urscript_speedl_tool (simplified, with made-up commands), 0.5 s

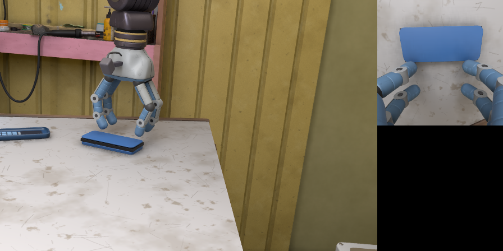R -102 252 840, -1 100 1, -94 -1 35, 60, tips 18 -38 147, 18 38 147, -18 38 147, -18 -38 147. Camera 288, 2 28 96, 100 -9 0

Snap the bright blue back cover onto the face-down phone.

speedl(in_tool([0.079, 0.000, 0.001, 0.00, 0.00, 0.00]), a=5)
rq_move(134)
set_thumb([0.000, 0.000, 0.000])
set_index([0.000, 0.000, 0.000])
set_middle([0.000, 0.000, 0.000])
set_ring([0.000, 0.000, 0.000])
